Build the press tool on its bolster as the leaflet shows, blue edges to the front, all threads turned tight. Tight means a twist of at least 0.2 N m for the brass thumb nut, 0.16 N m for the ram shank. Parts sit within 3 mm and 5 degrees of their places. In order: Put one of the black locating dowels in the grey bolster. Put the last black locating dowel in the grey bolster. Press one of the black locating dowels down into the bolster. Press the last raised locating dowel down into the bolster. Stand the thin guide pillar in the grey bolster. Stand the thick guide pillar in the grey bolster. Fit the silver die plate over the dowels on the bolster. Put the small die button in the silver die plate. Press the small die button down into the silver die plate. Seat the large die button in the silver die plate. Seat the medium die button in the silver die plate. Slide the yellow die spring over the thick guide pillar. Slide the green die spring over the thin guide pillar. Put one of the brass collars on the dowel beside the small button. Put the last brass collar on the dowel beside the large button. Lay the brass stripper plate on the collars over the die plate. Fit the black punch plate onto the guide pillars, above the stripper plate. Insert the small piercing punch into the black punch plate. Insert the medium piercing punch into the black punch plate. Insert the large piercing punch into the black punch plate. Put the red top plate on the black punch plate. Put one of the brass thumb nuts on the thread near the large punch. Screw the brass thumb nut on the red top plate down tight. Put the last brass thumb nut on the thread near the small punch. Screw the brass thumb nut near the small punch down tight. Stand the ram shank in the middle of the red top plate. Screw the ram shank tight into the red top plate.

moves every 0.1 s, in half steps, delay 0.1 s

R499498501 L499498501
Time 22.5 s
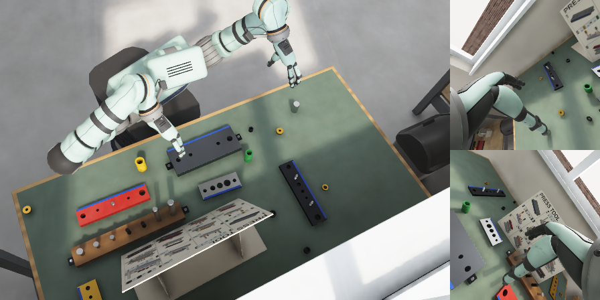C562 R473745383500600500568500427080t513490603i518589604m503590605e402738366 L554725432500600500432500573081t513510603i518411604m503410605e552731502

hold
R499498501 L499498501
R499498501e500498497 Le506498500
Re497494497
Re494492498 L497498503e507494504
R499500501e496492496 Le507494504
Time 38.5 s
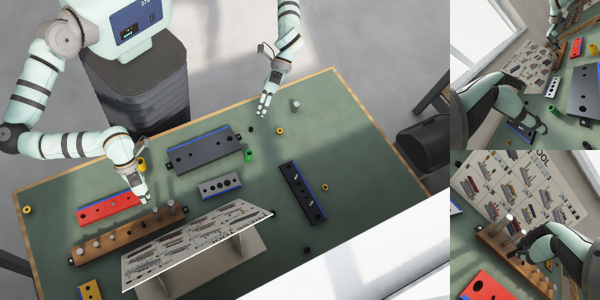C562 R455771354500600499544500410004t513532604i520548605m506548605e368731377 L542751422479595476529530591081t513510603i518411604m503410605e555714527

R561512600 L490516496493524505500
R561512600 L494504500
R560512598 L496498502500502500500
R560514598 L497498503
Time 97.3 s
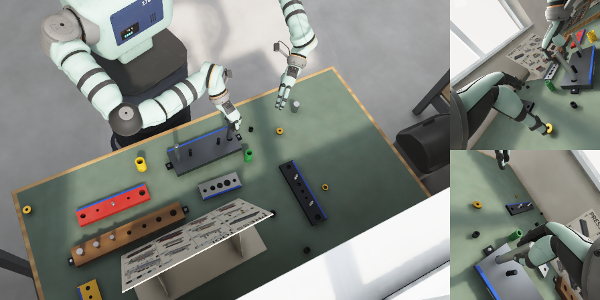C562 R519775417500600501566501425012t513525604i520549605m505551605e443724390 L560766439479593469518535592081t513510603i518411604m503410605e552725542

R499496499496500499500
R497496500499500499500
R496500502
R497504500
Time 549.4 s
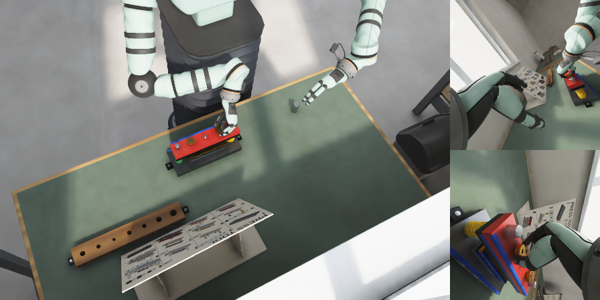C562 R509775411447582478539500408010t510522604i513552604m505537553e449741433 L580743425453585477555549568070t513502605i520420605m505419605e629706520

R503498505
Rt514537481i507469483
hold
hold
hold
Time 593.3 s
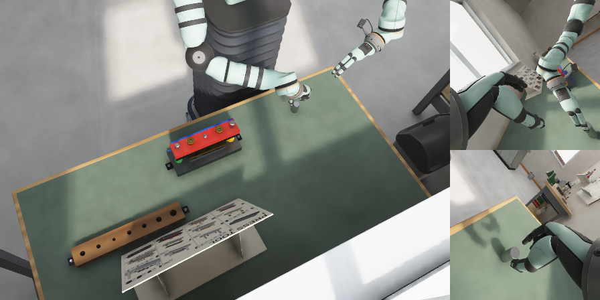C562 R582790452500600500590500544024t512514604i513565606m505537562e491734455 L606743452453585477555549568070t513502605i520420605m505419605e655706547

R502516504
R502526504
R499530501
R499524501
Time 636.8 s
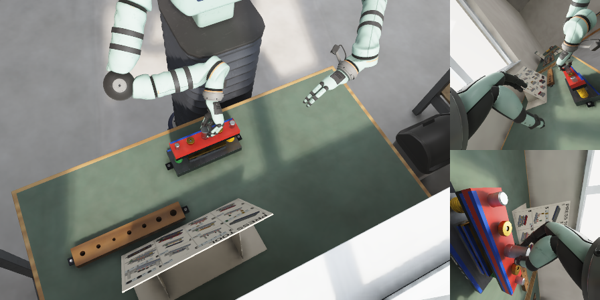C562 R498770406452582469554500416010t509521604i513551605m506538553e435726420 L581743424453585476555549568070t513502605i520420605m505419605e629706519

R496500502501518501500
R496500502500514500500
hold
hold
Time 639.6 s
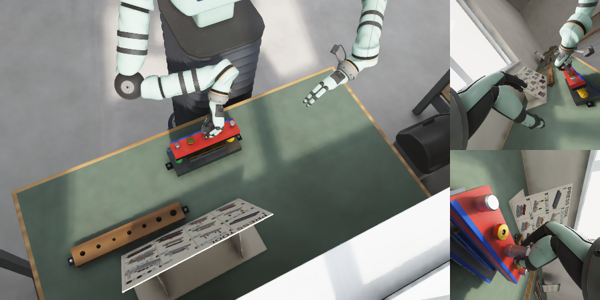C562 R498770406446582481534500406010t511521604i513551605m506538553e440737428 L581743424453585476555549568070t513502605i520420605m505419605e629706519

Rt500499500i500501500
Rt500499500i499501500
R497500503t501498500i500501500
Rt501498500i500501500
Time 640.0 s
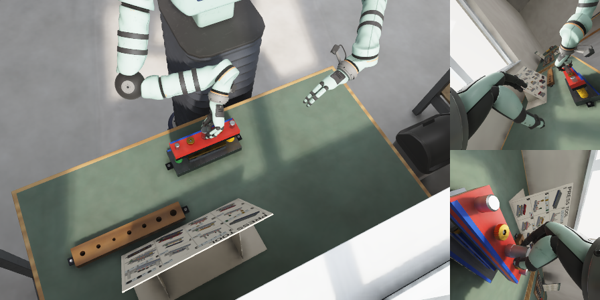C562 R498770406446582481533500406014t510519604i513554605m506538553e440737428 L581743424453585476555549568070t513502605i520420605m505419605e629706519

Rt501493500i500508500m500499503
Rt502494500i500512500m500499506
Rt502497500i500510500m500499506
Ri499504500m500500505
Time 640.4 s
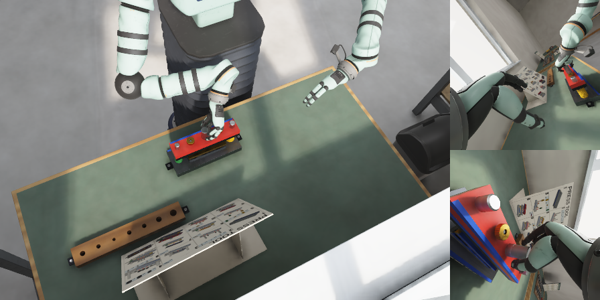C562 R498771406446582481533500406024t512513604i513563605m506536557e440737428 L581743424453585476555549568070t513502605i520420605m505419605e629706519

Rm500500504
hold
R499496501i500499500
R499492501
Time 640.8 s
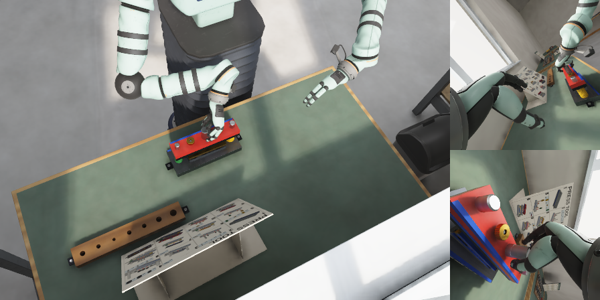C562 R498771406446582481533500406024t513513604i512565605m506536561e440737428 L581743424453585476555549568070t513502605i520420605m505419605e629706519

hold
hold
R497496503m500500501
hold
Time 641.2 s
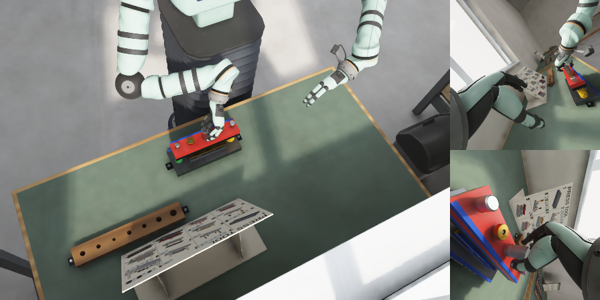C562 R498770406446582481533500406024t513513604i512565605m506536562e440737429 L581743424453585476555549568070t513502605i520420605m505419605e629706519

hold
R497498500
hold
hold
hold
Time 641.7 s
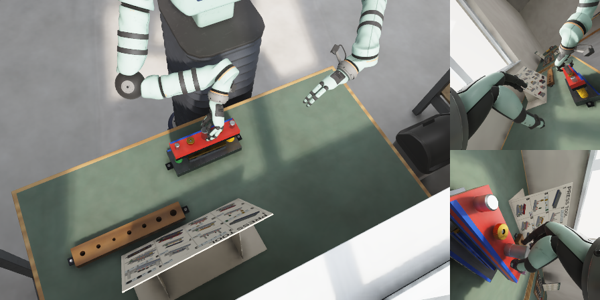C562 R498770406446582481533500406024t513513604i512565605m506536563e440738429 L581743424453585476555549568070t513502605i520420605m505419605e629706519

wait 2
R497496503501490499500t500501500i500498500
R497496503502480494500t501511498i501489498m500500499
R496496502504474493500t500502500i500498500m499500500
R495496503505470491500t500509499i501491499m500500499
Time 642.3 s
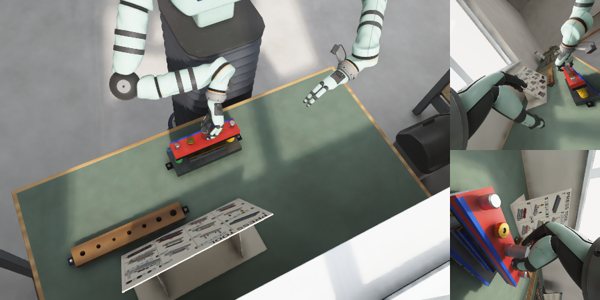C562 R498770406449583478540500408020t513516604i513561605m506536562e437732424 L581743424453585476555549568070t513502605i520420605m505419605e629706519

R495496503506464490500t500497501i500504501m500501500
R496496504509462490500e459432471
R497496503509460490500m500500501
R496496502509458490500
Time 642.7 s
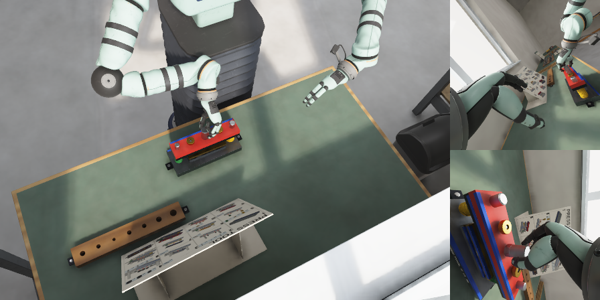C562 R498770407464588469566501425019t513517604i513561605m505537562e429719417 L581743424453585476555549568070t513502605i520420605m505419605e629706519

R495496503512456489500
R495498503514454491500
R496498502515452492500
R497496500515452492500
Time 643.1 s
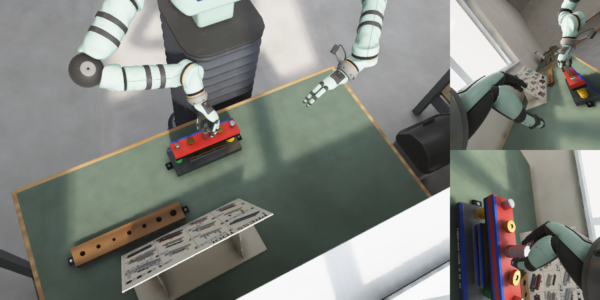C562 R498770407481593467588501452020t513516605i513562606m505537563e418706416 L581743424453585476555549568070t513502605i520420605m505419605e629706519

R494496500515450495500e473438500
R496496499517448496500
R497498500518448497500
R499498501518448497500
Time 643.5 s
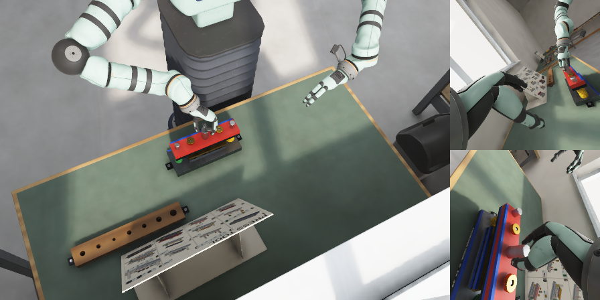C562 R497770407494596472599501484020t513516605i513562606m505537563e412692416 L580743424453585476555549568070t513502605i520420605m505419605e629706519

R500496500515456498500
R501496501513466501500
R504498504513468501500
R503496497510468501500e655384463
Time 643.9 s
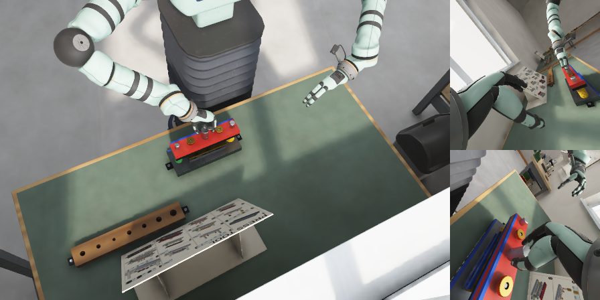C562 R498770408504599485598499522020t513516605i513562606m505537563e420678411 L580743424453585476555549568070t513502605i520420605m505419605e629706519

R499492489507464504500e639414481
R497494497512454508500e592462493
R497498503516446512500e566494494
R495500503515446513500e559510493
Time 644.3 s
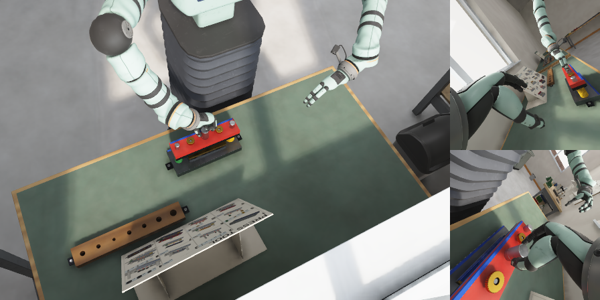C562 R498769407506600492589499546020t513516605i513562606m505537563e445661406 L581743424453585476555549568070t513502605i520420605m505419605e629706519

R493500502509464511500
hold
R500498503500498500500
R500496503
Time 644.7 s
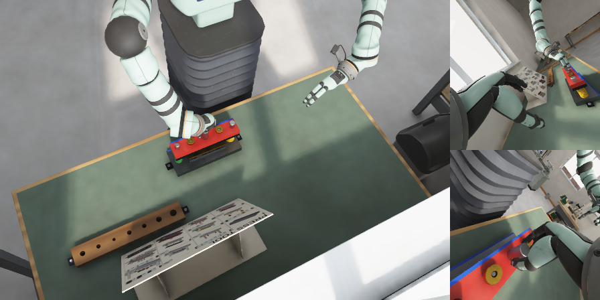C562 R497770407499600501573500568020t513516605i513562606m505537563e454661406 L581743424453585476555549568070t513502605i520420605m505419605e629706519

hold
R499498501
hold
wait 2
R500498503
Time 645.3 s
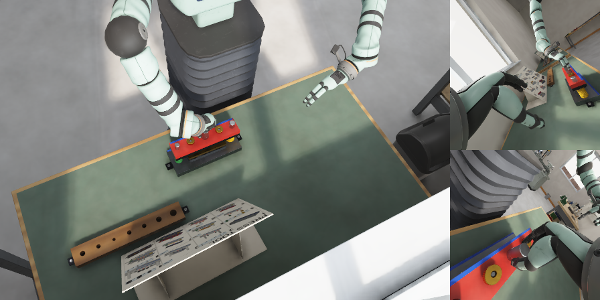C562 R498770407500600500573500568020t513516605i513562606m505537563e454661406 L581743424453585476555549568070t513502605i520420605m505419605e629706519

hold
hold
Rt500503500i500497500
Rt500506500i500494500
hold
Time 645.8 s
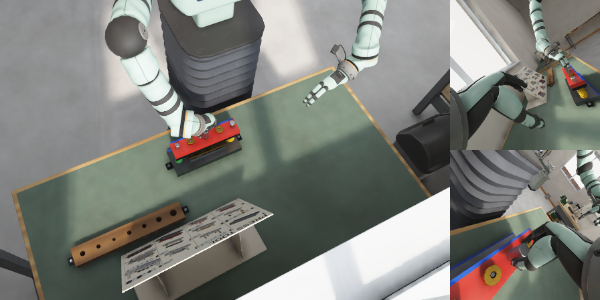C562 R498770407500600500573500568018t513518605i513561606m505537563e454661406 L581743424453585476555549568070t513502605i520420605m505419605e629706519

Rt500505500i500494500
Rt499500500i500494500
Ri500494500
Rt500506499i500495499
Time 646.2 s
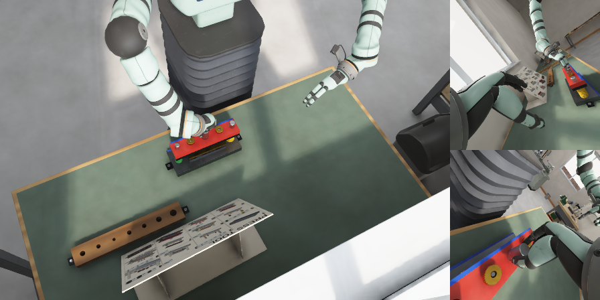C562 R498770407500600500573500568013t513520605i513555606m505536563e454661406 L581743424453585476555549568070t513502605i520420605m505419605e629706519

Rt501517496i502486495m500500498
Rt503527491i504478490m500500497
Rt503529489i504476488
Rt503529488i505475488m500500497
R497498500t503529489m500500497e493504499
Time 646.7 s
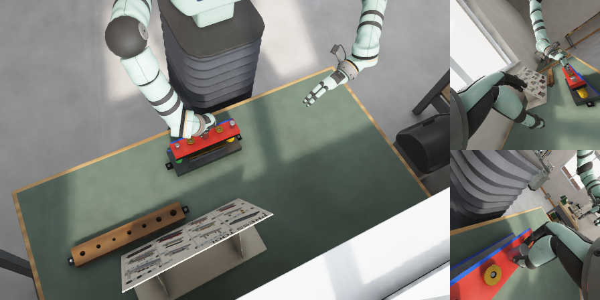C562 R498770407500600500573500568010t513522605i513553605m505537560e454661406 L581743424453585476555549568070t513502605i520420605m505419605e629706519

Rt503528489e489508498
R496496499i505474488m500500497
R494496498
R494498495e487506499
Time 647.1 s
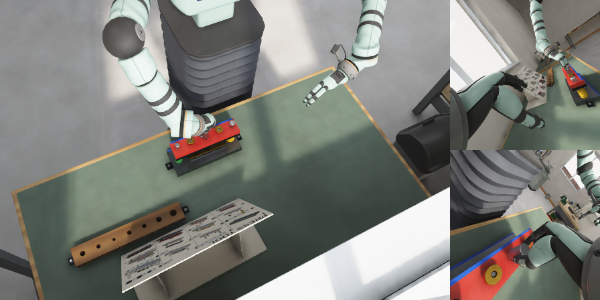C562 R497770407500600500573500568009t512523604i513554605m505537557e452662405 L581743424453585476555549568070t513502605i520420605m505419605e629706519

R493498493m500500498e484506500
R491498495e490506499
R491498495e490506499
Rt504525490m500501498
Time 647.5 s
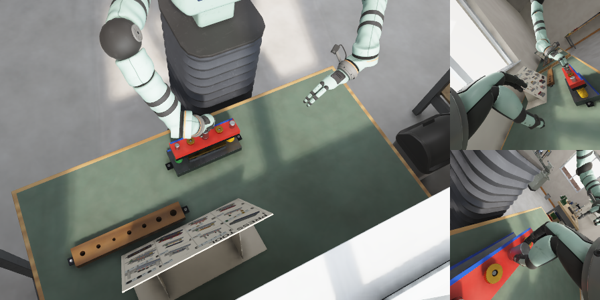C562 R497770406500600501573500568009t512524604i512555606m506537555e450663405 L581743424453585476555549568070t513502605i520420605m505419605e629706519

hold
hold
hold
R493496496
hold
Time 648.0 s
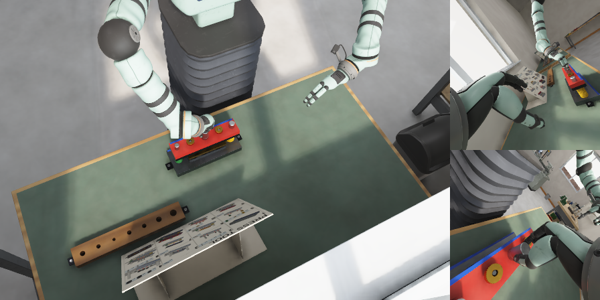C562 R497770406500600501573500568009t512524604i512555606m506538553e449664405 L581743424453585476555549568070t513502605i520420605m505419605e629706519

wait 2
Rt503520493i504477491
Rt501508498i501491498
Rt500499500i500501500
Ri500501500
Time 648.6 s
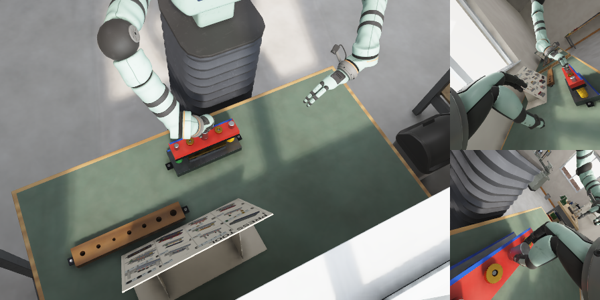C562 R497770406500600501573500568009t512524604i512555606m506538553e449664405 L581743424453585476555549568070t513502605i520420605m505419605e629706519

Rt500498500i500501500
Rt500497500
Rt500494500i500502499m500500501
Rt501493500i501505499m500499505
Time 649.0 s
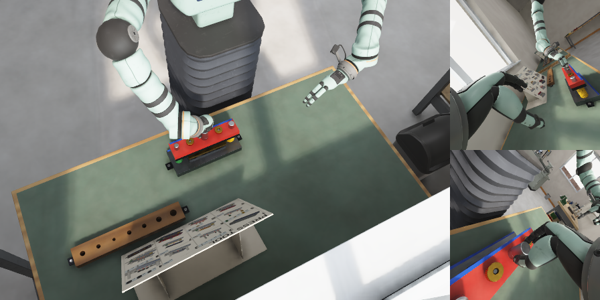C562 R496769406500600501573500568014t512522604i512560606m506538553e449663405 L581743424453585476555549568070t513502605i520420605m505419605e629706519

hold
R499498501m500500505
Ri500499500m500500505
R503498505i500499500m500500504
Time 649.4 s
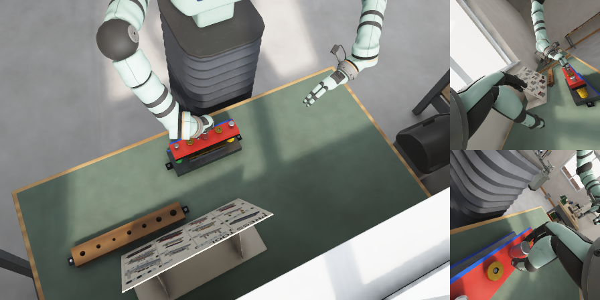C562 R496770405500600500573500568021t513516604i513564605m506537557e449663405 L581743424453585476555549568070t513502605i520420605m505419605e629706519

R505498510m500500503
R503498508
R502496504
hold
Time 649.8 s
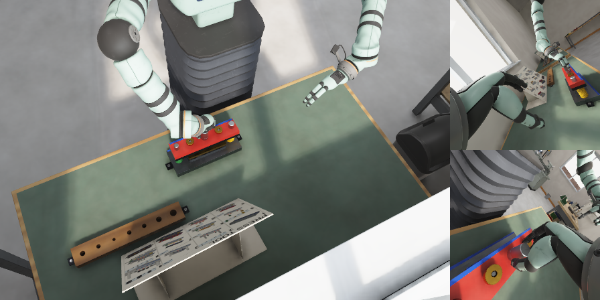C562 R497770406500600500573500568022t513516604i513563605m506537562e449663405 L581743424453585476555549568070t513502605i520420605m505419605e629706519

hold
hold
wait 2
R499482501t500494500i500506500e487494502
R499464501t500488500i500511500e473484506
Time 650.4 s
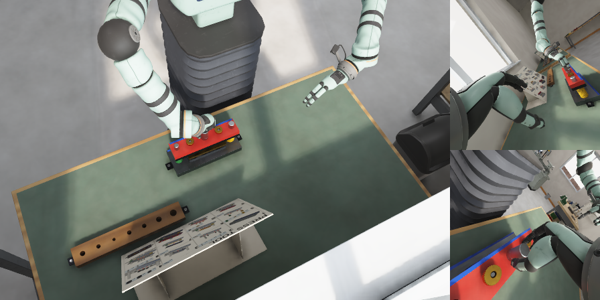C562 R497769406499600500573500568022t513515604i513564605m506537562e449663405 L581743424453585476555549568070t513502605i520420605m505419605e629706519

R496450502500504500500i500511500e468476509
R489442498500510500500t500492500e456470514
R466444484500520500500e432476520
R440452471500530500500e408486528
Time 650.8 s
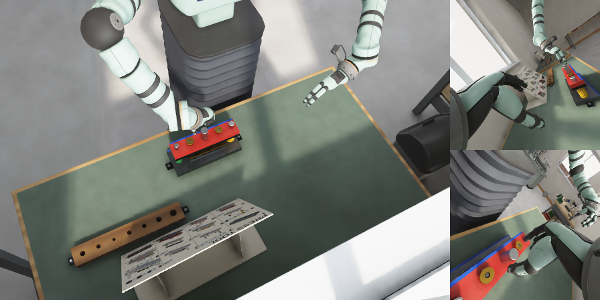C562 R495758405500600500577500564039t513504604i513575605m506537562e441658408 L581743424453585476555549568070t513502605i520420605m505419605e629706519

R417456461501538499500e389496541
R401458455501542499500e381504553
R405462456500540500500e399510555
R420468464500534503500e421512550
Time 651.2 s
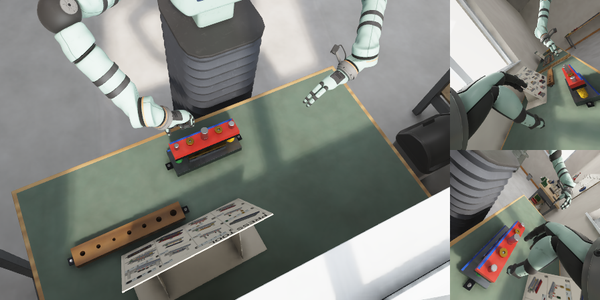C562 R477749396501600500592499538041t513503604i513575605m506537562e417656417 L581743424453585476555549568070t513502605i520420605m505419605e629706519

R445476475500524503500e446516537
R469484486500514500500
R488492495500506500500
hold
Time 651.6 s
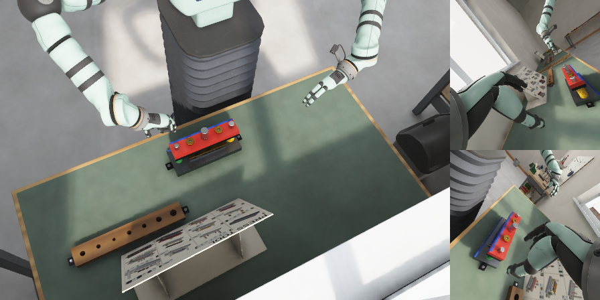C562 R466745391500600501597500523041t513503604i513575605m506537562e404659426 L580743424453585476555549568070t513502605i520420605m505419605e629706519

hold
hold
hold
hold
hold
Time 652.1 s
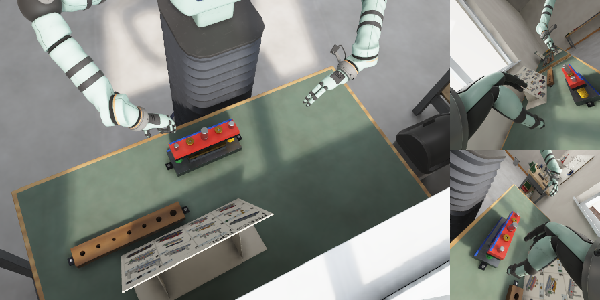C562 R466745391500600501597500523041t513503604i513575605m506537562e404659426 L580743424453585476555549568070t513502605i520420605m505419605e629706519

R500496503
hold
hold
hold
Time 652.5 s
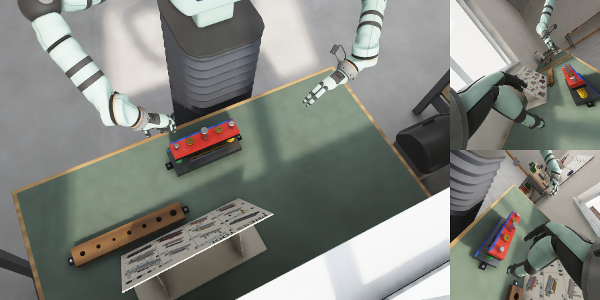C562 R466745391500600501597500523041t513503604i513575605m506537562e404659426 L581743424453585476555549568070t513502605i520420605m505419605e629706519

hold
hold
hold
hold
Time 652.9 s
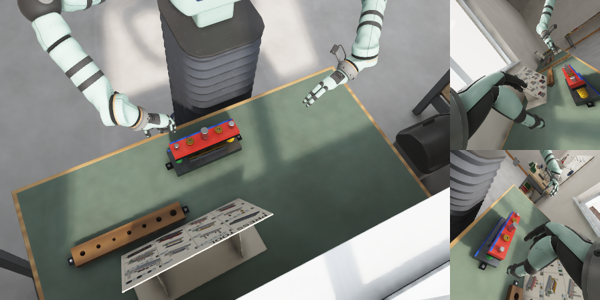C562 R466745391500600501597500523041t513503604i513575605m506537562e404659426 L580743424453585476555549568070t513502605i520420605m505419605e629706519

done
